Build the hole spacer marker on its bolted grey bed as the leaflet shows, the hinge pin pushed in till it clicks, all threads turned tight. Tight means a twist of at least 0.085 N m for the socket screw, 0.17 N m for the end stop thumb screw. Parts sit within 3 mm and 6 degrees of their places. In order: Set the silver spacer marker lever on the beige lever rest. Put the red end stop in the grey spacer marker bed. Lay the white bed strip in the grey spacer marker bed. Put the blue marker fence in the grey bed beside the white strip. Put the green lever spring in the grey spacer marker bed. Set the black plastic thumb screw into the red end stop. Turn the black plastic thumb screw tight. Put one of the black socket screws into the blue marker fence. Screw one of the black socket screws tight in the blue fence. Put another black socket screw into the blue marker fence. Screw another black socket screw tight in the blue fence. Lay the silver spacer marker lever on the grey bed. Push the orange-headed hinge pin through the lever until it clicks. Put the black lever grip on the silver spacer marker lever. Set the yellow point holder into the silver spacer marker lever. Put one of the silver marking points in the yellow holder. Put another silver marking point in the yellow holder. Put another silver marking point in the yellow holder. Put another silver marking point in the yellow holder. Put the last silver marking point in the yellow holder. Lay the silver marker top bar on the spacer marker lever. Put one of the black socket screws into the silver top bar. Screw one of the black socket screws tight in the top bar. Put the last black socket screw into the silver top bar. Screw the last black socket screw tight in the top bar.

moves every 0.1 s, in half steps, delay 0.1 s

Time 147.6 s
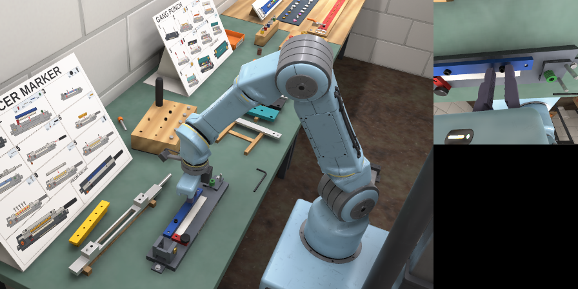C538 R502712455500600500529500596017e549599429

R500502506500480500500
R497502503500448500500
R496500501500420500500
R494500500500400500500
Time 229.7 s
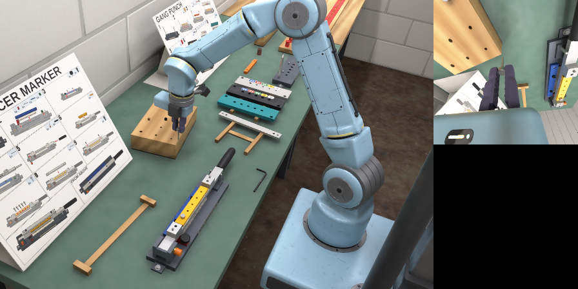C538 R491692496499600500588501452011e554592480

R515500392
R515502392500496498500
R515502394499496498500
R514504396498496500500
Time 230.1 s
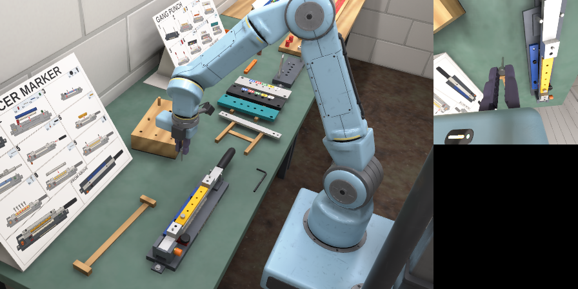C538 R494692473500600501589501455011e556587468

R514506396500496500500
R515506392500494500500
R514508398
R513510408
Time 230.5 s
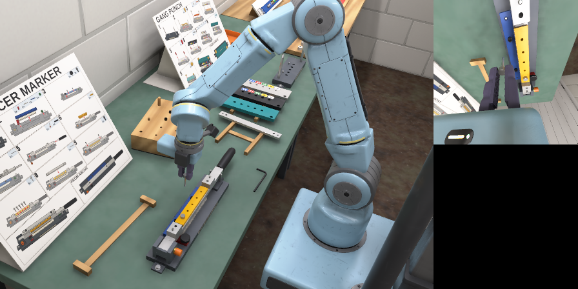C538 R498693450500600500591500458011e556585459

R511510426
R507508448
R503506474
hold
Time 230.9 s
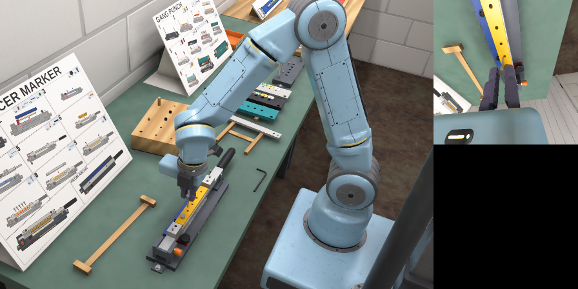C538 R500695435500600500591500458011e554585452

hold
R500498500500498500500
hold
hold
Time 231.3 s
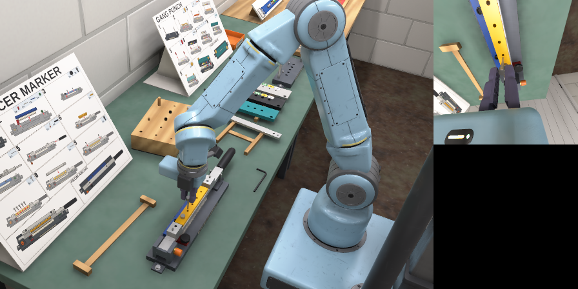C538 R500695435500600500591500459011e554585452

R500508502
R500518500
R500528500
R500532500
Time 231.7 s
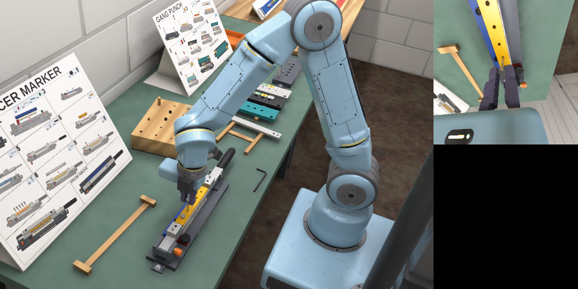C538 R500698435500600500591500459011e553585452

R500536502
R500534500
R500520498
R500506500
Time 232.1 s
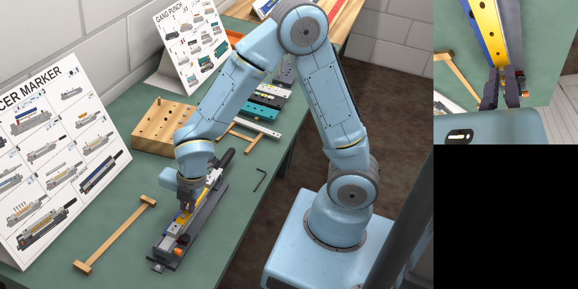C538 R500705435500600500591500459011e547588452

hold
hold
R500500500498500500510
hold
R500500500500500500500
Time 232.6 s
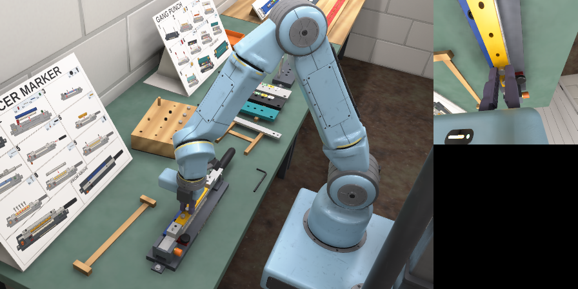C538 R500705435500600500591500459013e546589453

R500500500
hold
R502498500
R502494499
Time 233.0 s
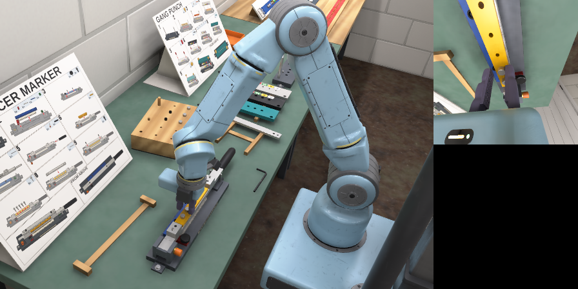C538 R500705435500600500591500459021e546589453

R502488499502500500500
R500482506
R497480536500502500500
R494484571
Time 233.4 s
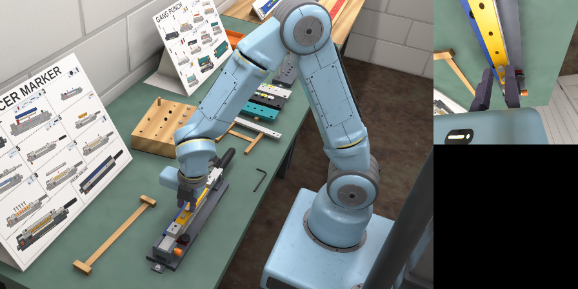C538 R500702435500600500591501459021e549587452

R493486597500502500500
R492488612500504500500
R492490618500504500500
R490490617500504500500
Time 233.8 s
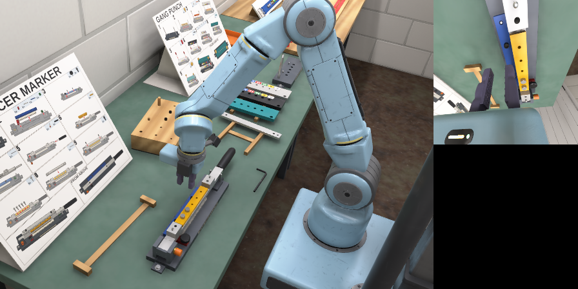C538 R499699455500600500590500457021e553587461

R490490619500504500500
R490492619500504500500
R490494617500504500500
R493494616
